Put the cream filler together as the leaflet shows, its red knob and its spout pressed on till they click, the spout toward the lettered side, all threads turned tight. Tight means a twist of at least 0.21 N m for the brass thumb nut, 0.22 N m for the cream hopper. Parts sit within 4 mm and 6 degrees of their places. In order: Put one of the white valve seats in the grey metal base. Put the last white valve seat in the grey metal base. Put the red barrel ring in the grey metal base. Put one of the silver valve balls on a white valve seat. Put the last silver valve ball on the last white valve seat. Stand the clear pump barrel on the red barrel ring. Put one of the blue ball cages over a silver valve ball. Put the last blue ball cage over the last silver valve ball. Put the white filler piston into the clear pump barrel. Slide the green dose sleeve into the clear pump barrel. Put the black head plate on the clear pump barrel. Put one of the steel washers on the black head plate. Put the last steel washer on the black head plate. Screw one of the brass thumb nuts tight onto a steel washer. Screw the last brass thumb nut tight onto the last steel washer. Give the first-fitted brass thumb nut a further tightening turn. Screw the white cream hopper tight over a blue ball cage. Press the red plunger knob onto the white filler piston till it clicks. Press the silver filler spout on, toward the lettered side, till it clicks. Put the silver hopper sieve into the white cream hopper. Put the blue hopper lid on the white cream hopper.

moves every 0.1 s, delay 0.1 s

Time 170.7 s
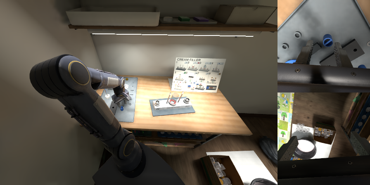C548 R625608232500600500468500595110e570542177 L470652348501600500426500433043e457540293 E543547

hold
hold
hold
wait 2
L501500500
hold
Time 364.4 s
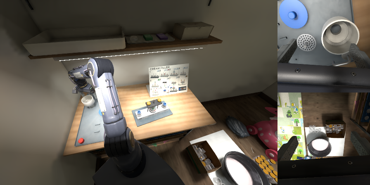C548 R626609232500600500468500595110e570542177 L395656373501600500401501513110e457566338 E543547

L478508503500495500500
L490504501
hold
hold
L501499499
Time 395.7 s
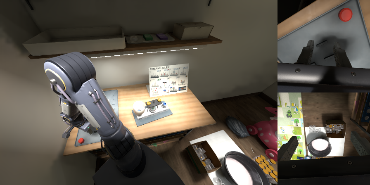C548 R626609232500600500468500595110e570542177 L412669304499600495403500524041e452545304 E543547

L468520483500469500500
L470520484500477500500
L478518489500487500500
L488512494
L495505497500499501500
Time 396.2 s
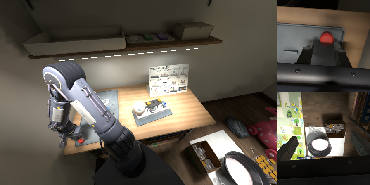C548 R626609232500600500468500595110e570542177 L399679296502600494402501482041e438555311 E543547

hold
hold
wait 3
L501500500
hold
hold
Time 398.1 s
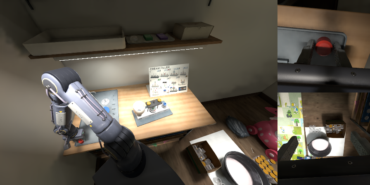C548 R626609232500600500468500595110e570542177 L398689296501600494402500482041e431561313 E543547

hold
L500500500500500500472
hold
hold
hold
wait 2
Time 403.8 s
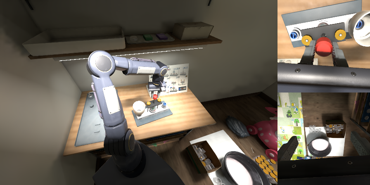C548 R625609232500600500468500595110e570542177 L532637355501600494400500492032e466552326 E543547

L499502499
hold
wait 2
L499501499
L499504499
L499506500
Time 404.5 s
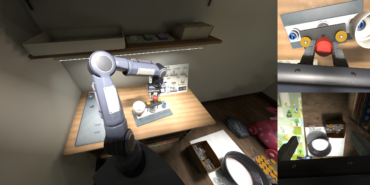C548 R625609232500600500468500595110e570542177 L532639355501600494400500492032e466553326 E543547

L500506500
L500505499
L499505499
L499503499
hold
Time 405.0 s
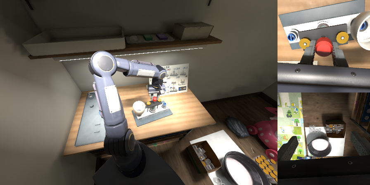C548 R625609232500600500468500595110e570542177 L532642355501600494400500492032e467553327 E543547

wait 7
L499503499
L499506499
L499508499500500501500
L499511499
L498513499
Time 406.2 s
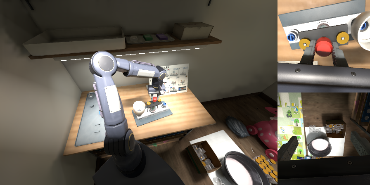C548 R626609232500600500468500595110e570542178 L533643356500600494400500492032e468554328 E543547

L498514500
L498515499
hold
hold
L498516499
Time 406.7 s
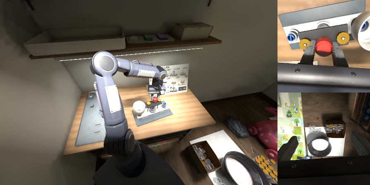C548 R626609232500600500468500595110e570542178 L533643356500600495400500492032e468554329 E543547

hold
hold
hold
L499500500
L498500500
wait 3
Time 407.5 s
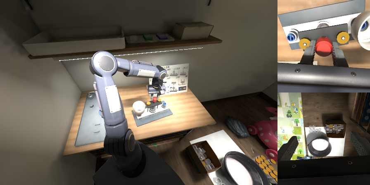C548 R625609232500600500468500595110e570542177 L533643355500600494400500492032e467553328 E543547

hold
L499500499500500500510
L499500499500500500509
hold
hold
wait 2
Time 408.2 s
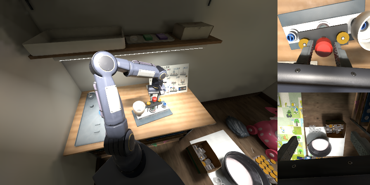C548 R625609232500600500468500595110e570542177 L532643355500600494400500492041e467553328 E543547

L499499499
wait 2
L499490499
L498481499
L493479501
L485483503500500500487
L471490507500497500500
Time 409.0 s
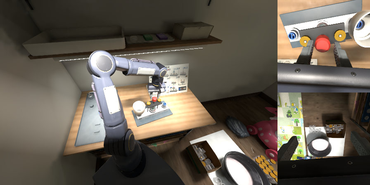C548 R625609232500600500468500595110e570543177 L530636356500600494400500492041e465551323 E543547

L458497509501494500500
L451504511501489500500
L448506512501484501500
L447507513502481501500
L448508512502481501500
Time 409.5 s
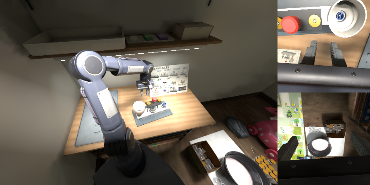C548 R626609232500600500468500595110e570542177 L508636361501600495404500473028e459545310 E543547

L448509511502481501500
L449510511502481501500
L448510511502481501500
L449510511502481501500
L447511511502481501500
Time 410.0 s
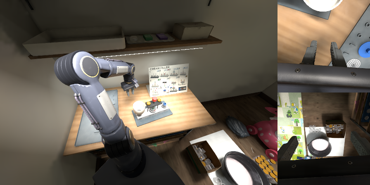C548 R626609232500600500468500595110e570542177 L481642368501600499418500442028e458543305 E543547

L448512510501481501500
L448513510501481502500
L449514510501481502500e490507510
L449514510502481502500e488509511
L449515509501481502500
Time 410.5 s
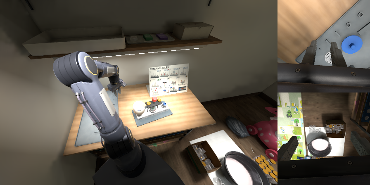C548 R626609232500600500468500595110e570542177 L455649374498600501443500418028e454546309 E543547

L449514511501481502500
L450512513501481502500
L450510516501481502500
L449509517501481502500
L449507518501481503500
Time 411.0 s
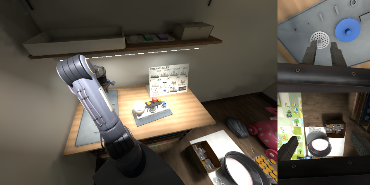C548 R626609232500600500468500595110e570542177 L428655381495600501474500403028e447554318 E543547

L450506518501480503500e482523519
L451506518501481502500
L450507518500482502500
L449507519500485502500
L449507520500489502500
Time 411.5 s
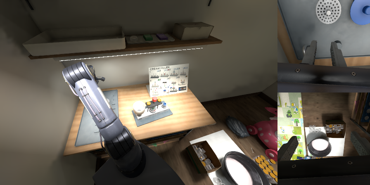C548 R626609232500600500468500595110e570542177 L402659391491600499508499400028e438570330 E543547

L453507519501494501500
L457508518
L467508513
L480506508
L491502503
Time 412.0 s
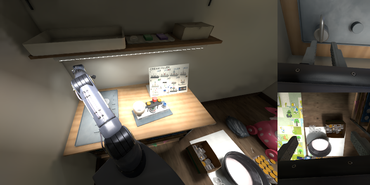C548 R626609232500600500468500595110e570542177 L382664400491600498516500401028e430591338 E543547

L497500501
hold
hold
hold
hold
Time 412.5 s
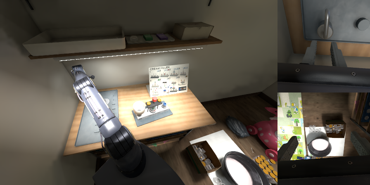C548 R626609232500600500468500595110e570542177 L380665401490600499515500401028e430592338 E543547

L501498499
hold
L501498499
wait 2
L501505498500499500500
L502511497500498500500
L502519496500498500500
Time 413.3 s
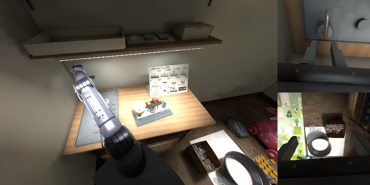C548 R626609232500600500468500595110e570542177 L380666400490600498516500401028e430592338 E543547

L501523497
L501524498
L501520499
L500514499
L500510499
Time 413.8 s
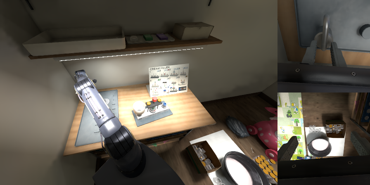C548 R626609232500600500468500595110e570542177 L381677400490600498518500402028e429596339 E543547

L500504499
hold
hold
L500499499500500500480
hold
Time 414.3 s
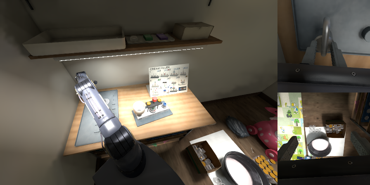C548 R626609232500600500468500595110e570542177 L381679400490600498518500402028e429597339 E543547

hold
hold
hold
hold
L501498498500500500497
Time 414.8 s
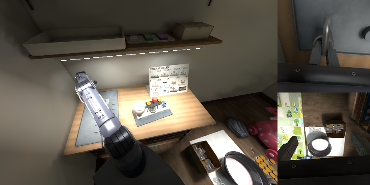C548 R626609232500600500468500595110e570542177 L381679400490600498518500402010e429597339 E543547

hold
L500498499
hold
hold
hold
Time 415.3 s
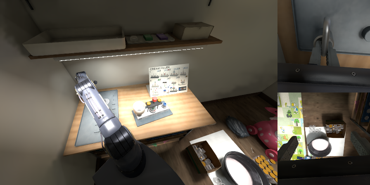C548 R626609232500600500468500595110e570542177 L381679400490600498518500402010e429597339 E543547

L501489499
L503479499
L513475498
L526478496500501500500e509467492
L540483495500503500500
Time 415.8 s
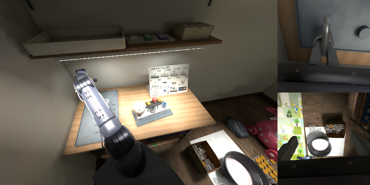C548 R626609231500600500468500595110e570542177 L386671399490600498517500401010e432588337 E543547

L550486494500506500500
L557489494500510500500
L557490494500512500500
L559491495500514500500
L557491495500514500500
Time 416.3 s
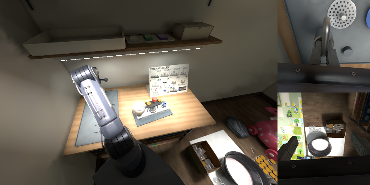C548 R626609232500600500468500595110e570542177 L414666397489599500499500400010e442569332 E543547

L558492495500514499500
L558492495499514499500e515483492
L558491496499515500500e514486493
L558490497500515500500
L559490497500515500500
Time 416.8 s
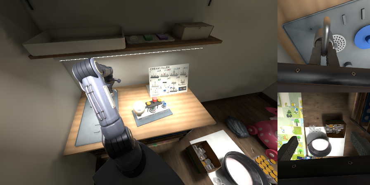C548 R626609232500600500468500595110e570542177 L444662395490599502473500404010e451560328 E543547

L558490497500514499500
L557490498500514499500
L556489499500514500500
L557488498500515500500
L557488498500514500500
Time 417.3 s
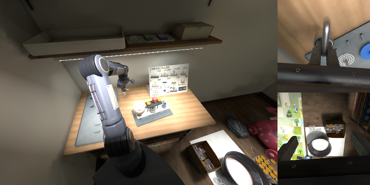C548 R626609232500600500468500595110e570542177 L474657394491599505449500414010e459556328 E543547

L557488497500514499500
L558488497500515499500e513503508
L557488496500515499500
L556489495500514500500
L556490492500514500500
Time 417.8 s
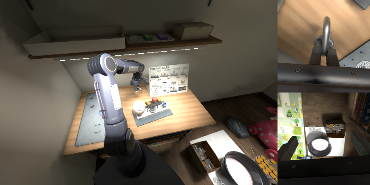C548 R625609232500600500468500595110e570542177 L504652393493600507429500430010e467557332 E543547

L556491490500514500500
L556493486500515500500
L556494483500515499500
L553497478500514499500e520506508
L551500474500514499500
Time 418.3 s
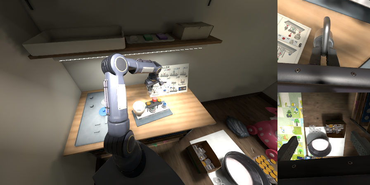C548 R625609231500600500468500595110e569542177 L533649385495600508413500451010e478560336 E543547

L548503470500513500500
L546505468500511500500
L542508466500507500500
L535511468500504500500
L525512475e518507503
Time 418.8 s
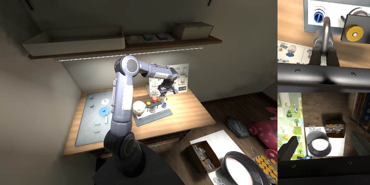C548 R625609231500600500468500595110e569543177 L556653369496600509406499466010e492562337 E543547

L514510485
L506505493500500499500
hold
L499499499
hold
hold
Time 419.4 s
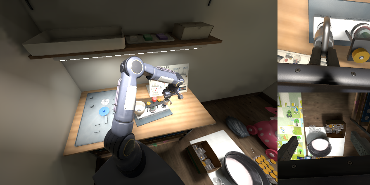C548 R625609231500600500468500595110e569543177 L560656365497600509406500466010e494563338 E543547

hold
hold
L498499499
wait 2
L499499500
hold
L499501500
L499503499
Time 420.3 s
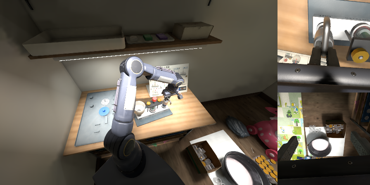C548 R625609231500600500468500595110e569543177 L560656365497600509406500466010e494563338 E543547

L499504499
L500504499
L500505500
L499505500
L499505499
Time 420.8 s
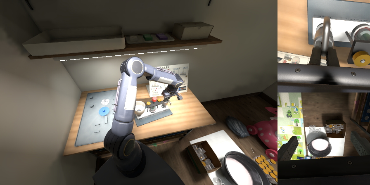C548 R625609231500600500468500595110e569543177 L560659365497600509406500467010e495564339 E543547

L499505499
L499505499
L499505500
L499505500
L499505500
